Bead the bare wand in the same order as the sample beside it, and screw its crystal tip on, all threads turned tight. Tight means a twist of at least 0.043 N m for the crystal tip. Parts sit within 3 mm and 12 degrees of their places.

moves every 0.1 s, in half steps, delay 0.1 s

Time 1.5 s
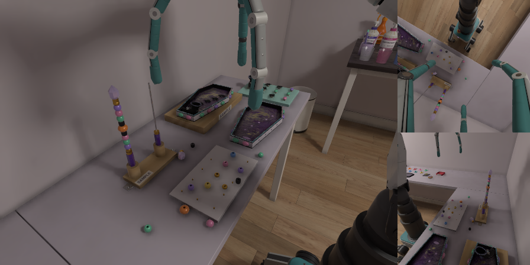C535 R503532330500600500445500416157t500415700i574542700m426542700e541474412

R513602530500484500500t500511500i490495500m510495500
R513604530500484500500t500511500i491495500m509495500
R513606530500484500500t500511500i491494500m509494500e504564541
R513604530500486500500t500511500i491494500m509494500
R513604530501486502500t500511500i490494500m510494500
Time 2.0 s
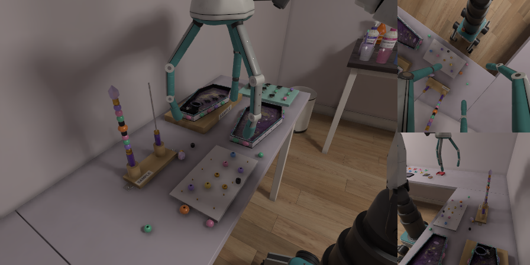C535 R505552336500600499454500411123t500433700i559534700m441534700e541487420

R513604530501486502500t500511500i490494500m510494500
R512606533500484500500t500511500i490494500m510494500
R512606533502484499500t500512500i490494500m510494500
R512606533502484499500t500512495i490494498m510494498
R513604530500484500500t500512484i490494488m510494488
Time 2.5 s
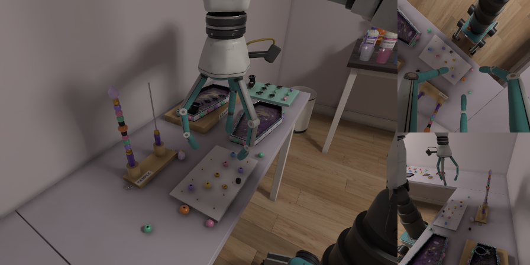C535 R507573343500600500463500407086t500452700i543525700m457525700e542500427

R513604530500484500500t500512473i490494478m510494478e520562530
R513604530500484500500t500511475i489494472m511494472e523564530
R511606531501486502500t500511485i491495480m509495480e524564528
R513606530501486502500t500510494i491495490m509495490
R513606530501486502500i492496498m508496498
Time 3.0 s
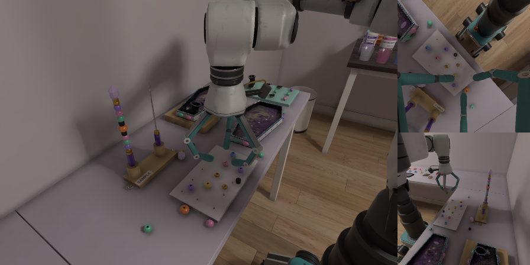C535 R510593349501600500473500404043t500472669i524514670m476514670e546512433

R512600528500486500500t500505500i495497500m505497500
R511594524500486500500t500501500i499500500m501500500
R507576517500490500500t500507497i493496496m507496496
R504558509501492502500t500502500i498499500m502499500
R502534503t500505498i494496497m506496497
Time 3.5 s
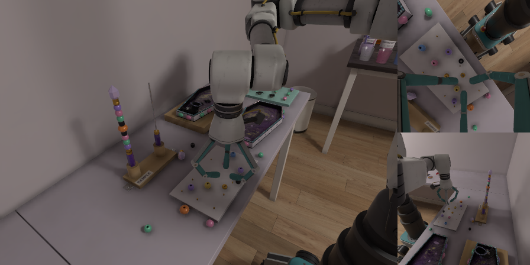C535 R511611355501600500481500402028t500480667i518510668m482510668e550525437

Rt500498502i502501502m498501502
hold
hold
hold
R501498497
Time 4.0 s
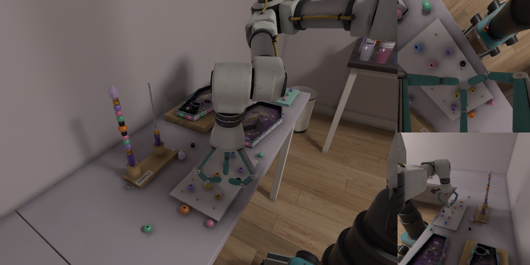C535 R512618356500600500484500401023t500482668i515509667m485509667e550528437

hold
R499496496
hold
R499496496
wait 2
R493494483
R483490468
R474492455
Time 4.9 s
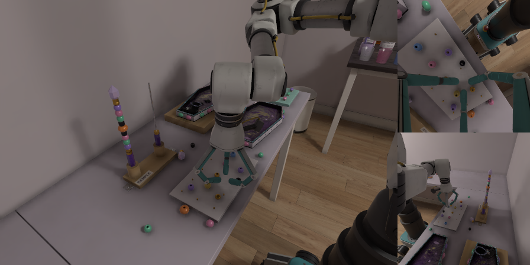C535 R512617355500600500484500401023t500482668i515509667m485509667e550527436

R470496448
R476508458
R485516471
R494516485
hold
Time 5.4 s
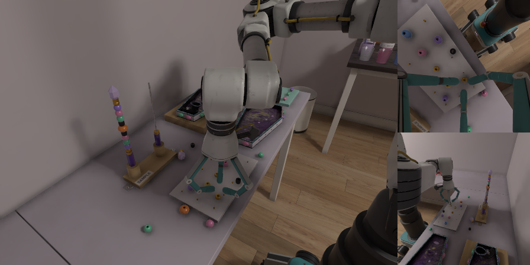C535 R507617348500600500484500401023t500482668i515509667m485509667e543529430

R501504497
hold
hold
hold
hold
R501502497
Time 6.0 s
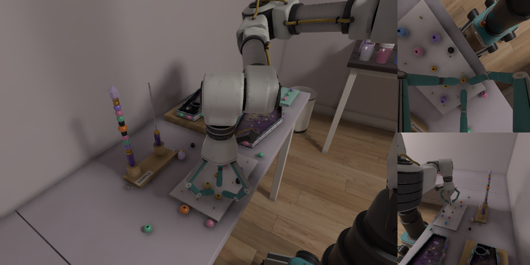C535 R507619347500600500484500401023t500482668i515509667m485509667e543530429

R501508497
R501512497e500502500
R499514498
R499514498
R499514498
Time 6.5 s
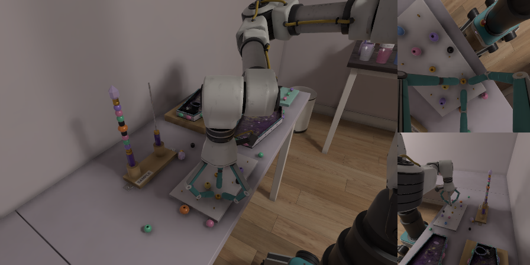C535 R507621347500600500484500401023t500482668i515509667m485509667e542530429

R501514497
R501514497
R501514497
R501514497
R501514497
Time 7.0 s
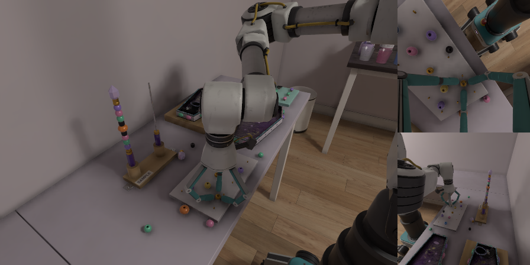C535 R506624347500600500484500401023t500482668i515509667m485509667e542532429

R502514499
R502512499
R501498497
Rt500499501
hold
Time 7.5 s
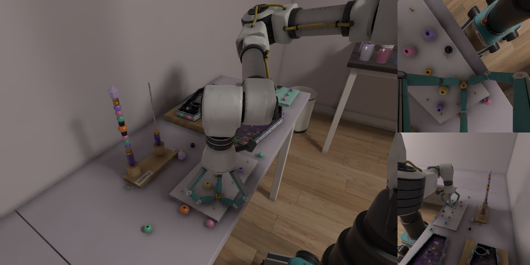C535 R506625347500600500484500401023t500482667i515509667m485509667e543533429

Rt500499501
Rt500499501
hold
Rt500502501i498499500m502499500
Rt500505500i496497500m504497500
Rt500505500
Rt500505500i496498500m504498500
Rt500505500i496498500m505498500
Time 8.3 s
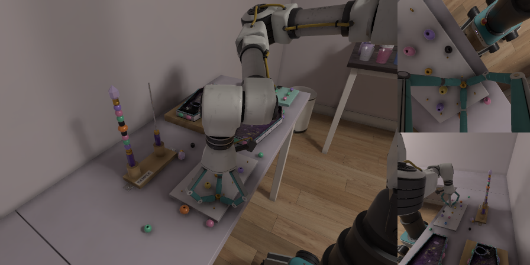C535 R506625347500600500484500401014t500486668i512506667m488506667e542533429

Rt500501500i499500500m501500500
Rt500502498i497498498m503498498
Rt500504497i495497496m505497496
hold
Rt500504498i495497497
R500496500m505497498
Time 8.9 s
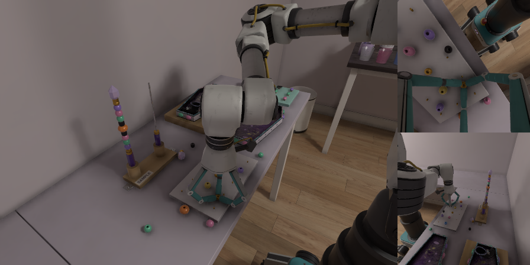C535 R507625347500600500484500401009t500489667i510506667m491506667e542533429

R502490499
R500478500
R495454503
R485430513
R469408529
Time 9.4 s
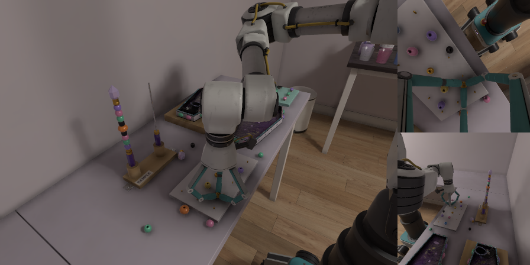C535 R507624347500600500484500401009t500489667i510505667m491506667e543531429

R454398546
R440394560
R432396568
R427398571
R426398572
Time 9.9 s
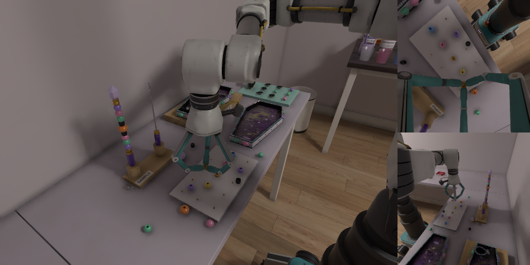C535 R497604356500600500484500401009t500489667i510505667m491506667e546519433

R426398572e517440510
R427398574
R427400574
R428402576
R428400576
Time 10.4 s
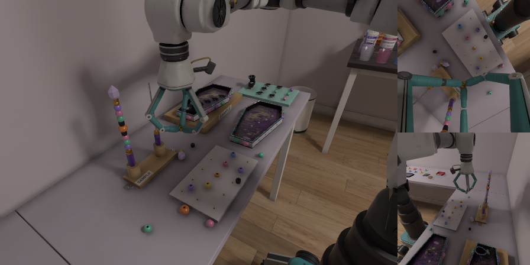C535 R484587369500600500484500401009t500489667i510505667m491506667e548508435

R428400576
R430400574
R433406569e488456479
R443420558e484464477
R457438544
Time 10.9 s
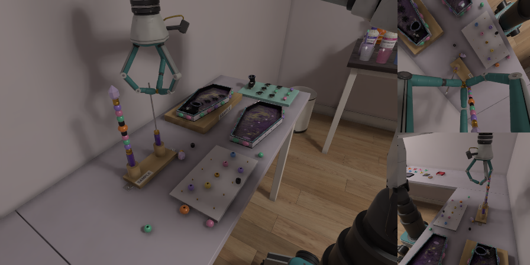C535 R469566386500600500484500401009t500489667i510505667m491506667e547500433

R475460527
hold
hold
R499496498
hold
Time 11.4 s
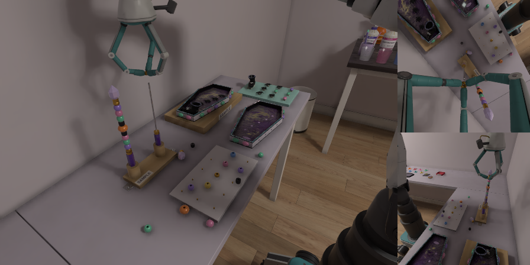C535 R463558392500600500484500401009t500489667i510505667m491506667e546497430

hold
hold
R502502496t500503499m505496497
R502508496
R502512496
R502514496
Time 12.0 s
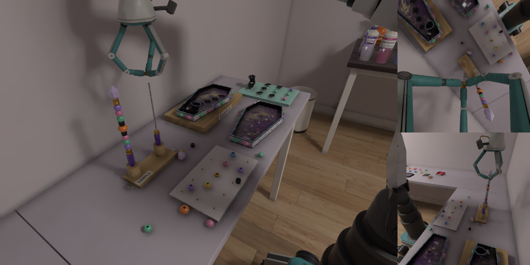C535 R463559392500600500484500401009t500489667i510505667m491505667e546497430

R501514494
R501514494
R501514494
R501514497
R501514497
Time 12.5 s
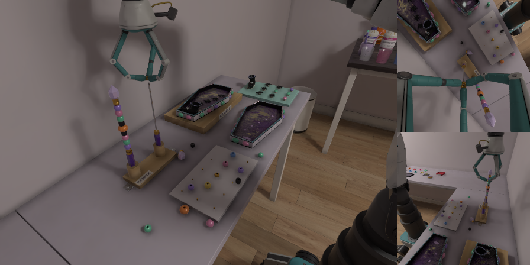C535 R463562392500600500484500401009t500489667i510505667m491505667e546498431

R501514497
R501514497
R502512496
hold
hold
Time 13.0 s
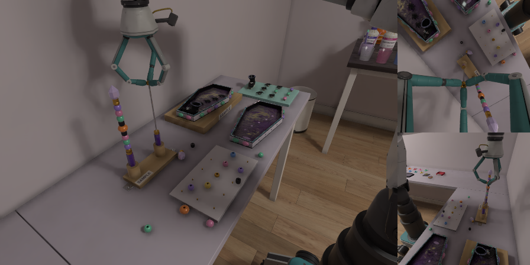C535 R463565392500600500484500401009t500489667i510505667m491505667e546500431

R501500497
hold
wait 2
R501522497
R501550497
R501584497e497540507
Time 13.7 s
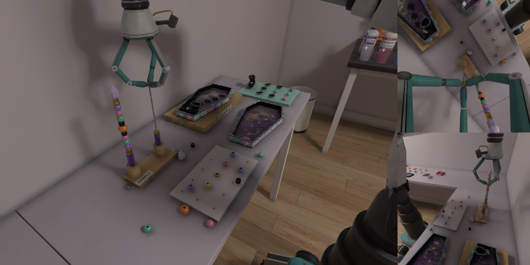C535 R463567392500600500484500401009t500489667i510505667m491505667e546501431

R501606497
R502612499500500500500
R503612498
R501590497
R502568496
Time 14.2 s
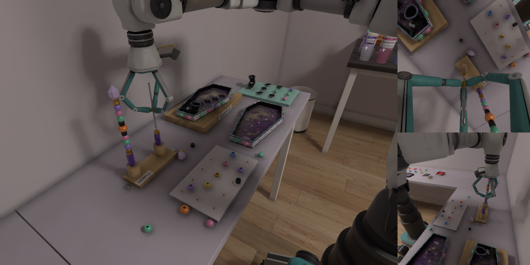C535 R463587392500600500484500401009t500489667i510505667m491505667e545510433

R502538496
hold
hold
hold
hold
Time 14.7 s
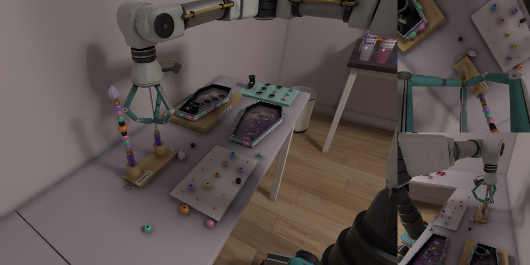C535 R463594392500600500484500401009t500489667i510505667m491505667e545515433

Ri495497499m505497497
Rt500497507i500500505m498502508
Rt500467528i526515528m474515528
Rt500434532i556533533m444533533
Rt500430521i567539522m434538520
Rt500457505
